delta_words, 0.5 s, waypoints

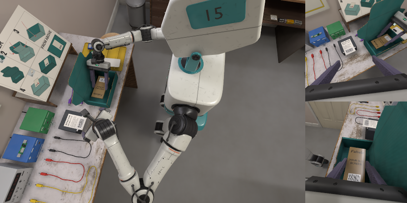R -324 924 421, -12 78 -61, -98 1 20, 73. L -288 784 161, -48 83 28, 50 0 87, 128. Base. Camera 1792, 1 94 33, 100 -2 0

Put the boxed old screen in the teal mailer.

R down 45 away 1 tipaway 0 close 10 L right 0 tipaway 0 B500500500
